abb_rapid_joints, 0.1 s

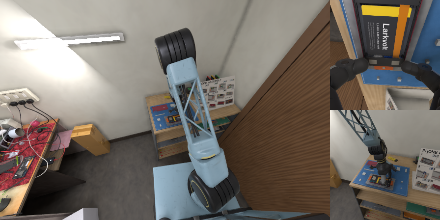R joints -21 40 -22 119 -10 24 5, 627 -56 44, 2 -30 -95, 99 13 -2, 55, tips 0 -40 163, 30 113 166, 0 38 164, -30 114 166. Torso joints 524. Camera 17 193 852, 65 -9 -75, -13 -99 0
MoveAbsJ [-20.8,39.8,-21.8,118.7,-9.5,24.0,4.7], vmax, fine, tool0;
g_MoveTo 54.9;
Set_thumb [0.0,-40.3,163.4];
Set_index [30.3,112.5,166.4];
Set_middle [0.0,37.9,163.8];
Set_ring [-30.3,113.6,165.9];
Set_torso [523.5];

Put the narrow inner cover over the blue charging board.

MoveAbsJ [-20.7,39.8,-21.8,118.8,-9.5,24.0,4.7], vmax, fine, tool0;
g_MoveTo 51.7;
Set_thumb [0.0,-39.3,163.4];
Set_index [30.3,112.4,166.4];
Set_middle [0.0,36.9,163.8];
Set_ring [-30.3,114.1,165.6];
